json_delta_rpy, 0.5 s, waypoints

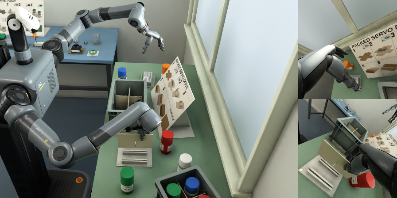R 591 -117 977, 0 0 -100, -22 98 0, 0, tips 17 41 123, 24 55 125, 6 53 124, -13 51 121. L 604 390 1173, 0 1 -100, -87 -50 0, 96, tips 17 13 122, 29 -106 123, 6 -107 125, -18 -107 121. Base. Camera 649 -1011 1894, -3 79 -61, 100 7 4

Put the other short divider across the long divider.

{"right": {"position": {"x": -14.9, "y": 56.1, "z": 99.4}, "rotation": {"roll": 0.4, "pitch": 0.6, "yaw": 0.2}, "thumb": {"thumb_x": 5.2, "thumb_y": 33.9, "thumb_z": -18.9}, "index": {"index_x": -2.0, "index_y": -22.8, "index_z": -11.8}, "middle": {"middle_x": 0.0, "middle_y": -8.7, "middle_z": -4.7}, "ring": {"ring_x": -0.1, "ring_y": -5.3, "ring_z": -2.6}}, "left": {"position": {"x": -0.3, "y": 0.0, "z": 0.1}}}
